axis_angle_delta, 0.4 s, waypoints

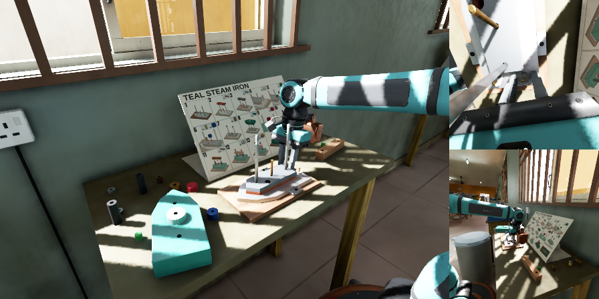R 448 122 43, -3 14 -99, 97 23 0, 30. Camera -101 584 448, 82 -37 -44, -43 -90 -5

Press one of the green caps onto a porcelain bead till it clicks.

position: 0.1 -1.1 3.2; rotation: -0.08 0.00 -1.00 6.1; gripper: 3.1
